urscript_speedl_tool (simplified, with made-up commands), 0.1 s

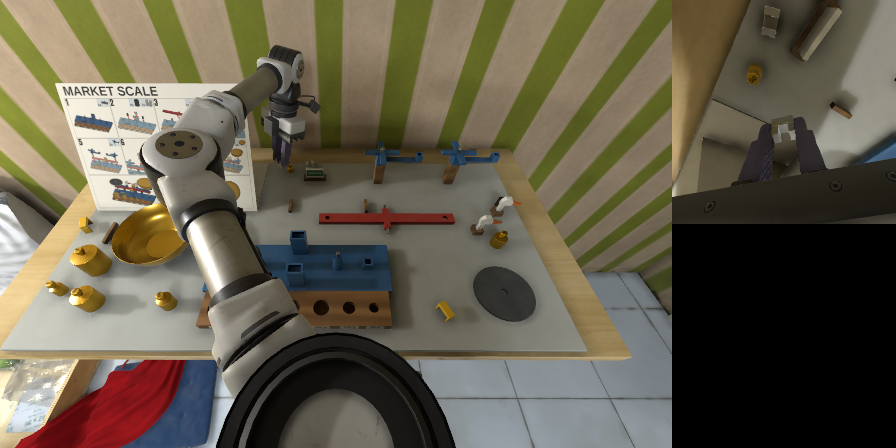R -146 488 601, -17 97 -18, 72 0 -69, 23. Base. Head 0 52. Camera 586, 0 79 61, 100 0 0

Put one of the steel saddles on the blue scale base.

speedl(in_tool([0.143, 0.165, -0.087, -0.04, -0.02, -0.03]), a=5)
rq_move(254)
set_base([0.000, 0.000, 0.00])
set_head([0.00, 0.00])
